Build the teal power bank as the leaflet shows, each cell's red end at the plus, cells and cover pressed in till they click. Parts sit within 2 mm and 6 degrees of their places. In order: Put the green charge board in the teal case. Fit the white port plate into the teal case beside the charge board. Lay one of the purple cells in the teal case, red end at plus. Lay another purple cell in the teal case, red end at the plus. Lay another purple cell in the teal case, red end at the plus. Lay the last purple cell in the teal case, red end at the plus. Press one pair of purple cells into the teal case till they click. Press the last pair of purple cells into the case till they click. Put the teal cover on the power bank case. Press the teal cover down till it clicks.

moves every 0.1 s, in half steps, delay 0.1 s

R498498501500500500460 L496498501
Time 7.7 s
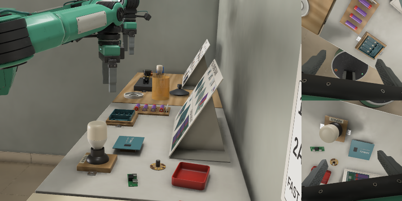C514 R468557517500600500472500596110e423515436 L477545637500600500527500404110e413503704

R504508491500502500460 L493486514
R513524472500504500460 L488464534
R523540453500506500500 L485452543
R532552440499506498500 L485454543
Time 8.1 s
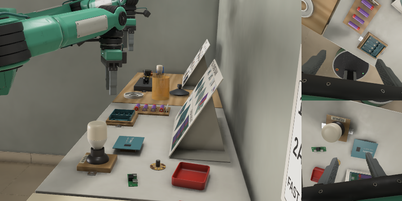C514 R471561512499600500474500597060e421517435 L476541642500600500527500404110e411502706

R536558433499508498500 L489468530
R536560433500508500500 L495486514
R536560433500508500500
R536558433499508498500
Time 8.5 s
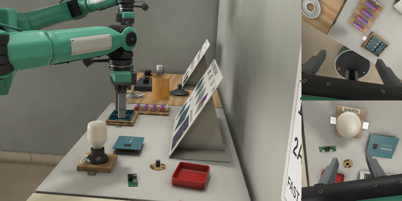C514 R479575498499600500480499598060e414522431 L474535647500600500527500404110e407499709

R536558433498510499500
R536558433498510499500
R535560435499508498500
R532564440499506498500
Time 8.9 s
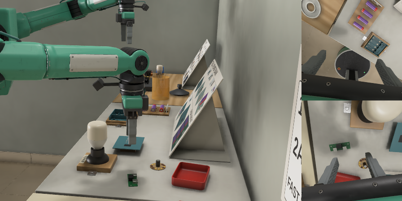C514 R488588482499600500487500599060e411524430 L474535647500600500527500404110e407499709

R523560455499506498500
R512552474
R504532491
R499512498
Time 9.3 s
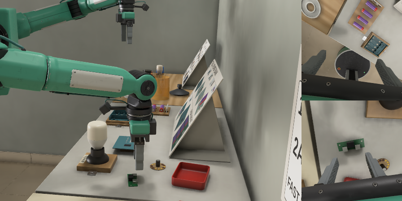C514 R492601474500600500490500600060e412526430 L474535647500600500527500404110e407499709

hold
hold
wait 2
L496498501
R497494503 L495498503
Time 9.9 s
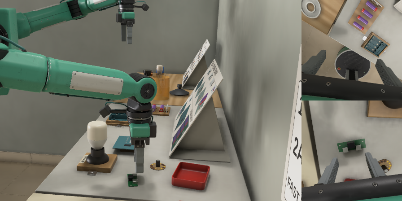C514 R493602474500600500490500600060e412526430 L474535647500600500527500404110e407499709

L495498503
hold
L496498501
hold
R497502503
R488522503
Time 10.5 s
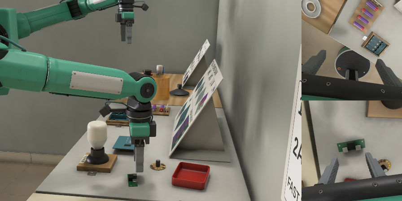C514 R492602474500600500490500600060e412526430 L474535647500600500527500404110e407499710

R484540502
R490538501e510498506 Le503502497
R496528501
R499514502
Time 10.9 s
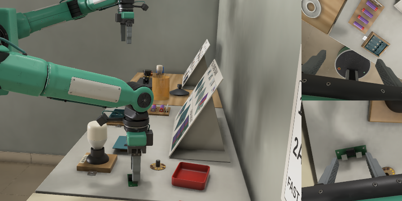C514 R490609474500600500490500600060e412526430 L474535647500600500527500404110e407500710

R496508501
hold
hold
R498496501500498500460
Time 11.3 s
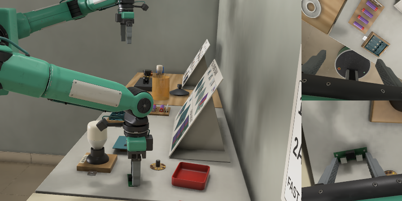C514 R490612474500600500490500600060e413526431 L474535647500600500527500404110e407500710

R499496502498498501460
R499498502498500501460
R498498501500500500490
R496498501500500500490
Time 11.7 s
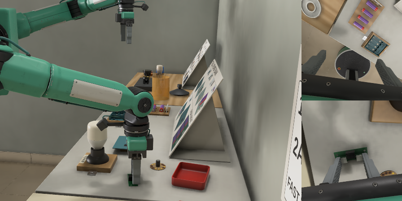C514 R491611474500600499489501599046e414526431 L474535647500600500527500404110e407500710

R496498501500500500490
hold
hold
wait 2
R498486501
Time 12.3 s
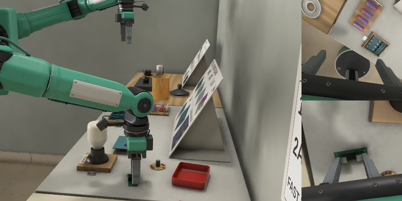C514 R490612474500600500489500599046e413526431 L474535647500600500527500404110e407500710

R499472502
R498452507499502498500
R498438517500508500500
R501438551500520500500
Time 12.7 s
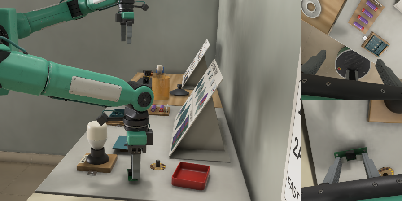C514 R490606475500600500490500599046e412526430 L474535647500600500527500404110e407500710

R505448588500534500500
R504468609500544500500
R503484619500548500500e573486543
R499492622500550500500e577482548
